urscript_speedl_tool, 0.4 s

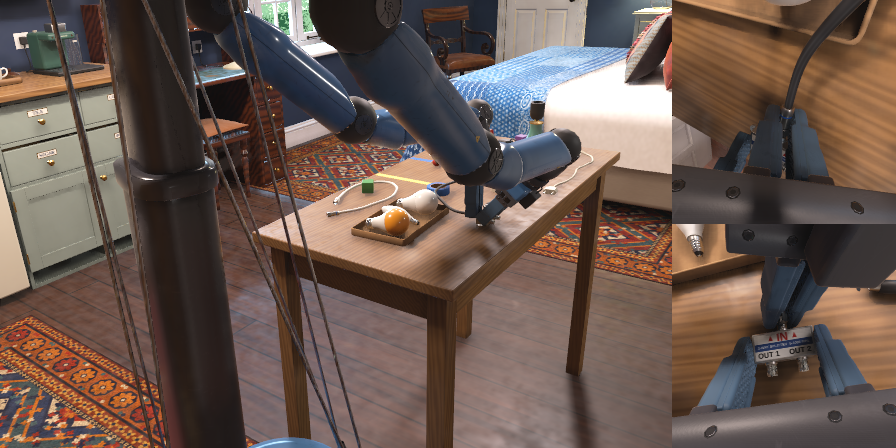R 317 527 1309, -51 76 39, 61 0 79, 54. L 287 533 1336, -9 89 -45, 56 42 72, 11. Base. Camera 559, -2 38 93, 100 5 0

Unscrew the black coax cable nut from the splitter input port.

speedl(in_tool([0.000, 0.000, 0.000, 0.00, 0.00, 0.00]), a=5) # right
rq_move(135) # right
speedl(in_tool([0.001, 0.001, 0.001, 0.12, -0.02, -0.02]), a=5) # left
rq_move(235) # left
set_base([0.000, 0.000, 0.000])
